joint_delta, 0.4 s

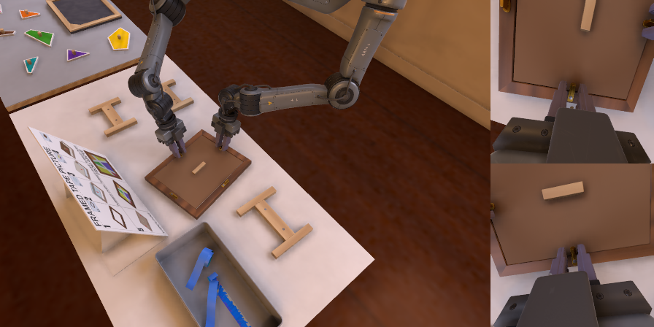R joints 47 24 -67 57 -63 -18 17, 521 -156 38, 1 26 -96, 100 -4 0, 20. L joints 21 6 -59 79 -32 -75 88, 402 -50 38, 26 -1 -97, -4 -100 0, 20. Torso joints 537. Base. Camera 1004 425 960, -51 -31 -80, -57 82 4

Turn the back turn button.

R514535526590438480565500 L459483582577445414481500 B500500500
